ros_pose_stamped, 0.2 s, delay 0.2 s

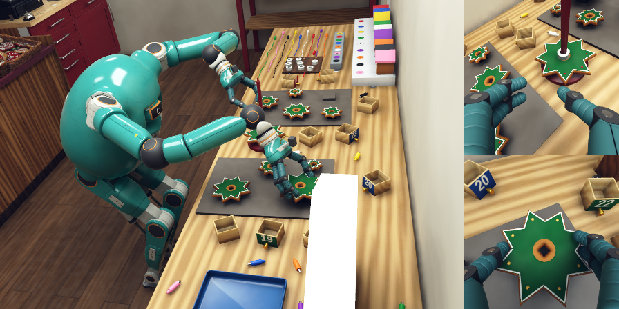R 766 -398 61, 58 -30 -76, -39 -92 7, 89, tips 0 -52 145, 12 50 147, -12 57 146. L 542 8 106, 65 -41 -64, -66 -72 -22, 40, tips 0 30 146, 12 -28 146, -12 -28 146. Base. Camera 920 -1399 866, -27 79 -56, 96 23 -14
right_pose: {position: {x: 0.7662, y: -0.3982, z: 0.0610}, orientation: {x: 0.921, y: -0.174, z: 0.333, w: 0.099}}
right_gripper: {position: 0.0888}
right_thumb: {thumb_x: 0.0000, thumb_y: -0.0524, thumb_z: 0.1454}
right_index: {index_x: 0.0115, index_y: 0.0499, index_z: 0.1471}
right_middle: {middle_x: -0.0115, middle_y: 0.0571, middle_z: 0.1464}
left_pose: {position: {x: 0.5422, y: 0.0078, z: 0.1060}, orientation: {x: 0.826, y: -0.370, z: 0.421, w: 0.057}}
left_gripper: {position: 0.0404}
left_thumb: {thumb_x: 0.0000, thumb_y: 0.0296, thumb_z: 0.1458}
left_index: {index_x: 0.0115, index_y: -0.0275, index_z: 0.1463}
left_middle: {middle_x: -0.0115, middle_y: -0.0283, middle_z: 0.1464}
base: {forward: 0.0000, left: 0.0000, turn_left: 0.000}

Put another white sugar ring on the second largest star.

right_pose: {position: {x: 0.7662, y: -0.3983, z: 0.0630}, orientation: {x: 0.921, y: -0.174, z: 0.333, w: 0.100}}
right_gripper: {position: 0.0689}
right_thumb: {thumb_x: 0.0000, thumb_y: -0.0410, thumb_z: 0.1457}
right_index: {index_x: 0.0115, index_y: 0.0472, index_z: 0.1471}
right_middle: {middle_x: -0.0115, middle_y: 0.0442, middle_z: 0.1474}
left_pose: {position: {x: 0.5427, y: 0.0075, z: 0.1063}, orientation: {x: 0.826, y: -0.370, z: 0.421, w: 0.056}}
left_gripper: {position: 0.0405}
left_thumb: {thumb_x: 0.0000, thumb_y: 0.0297, thumb_z: 0.1458}
left_index: {index_x: 0.0115, index_y: -0.0273, index_z: 0.1462}
left_middle: {middle_x: -0.0115, middle_y: -0.0287, middle_z: 0.1468}
base: {forward: -0.0001, left: -0.0002, turn_left: 0.000}
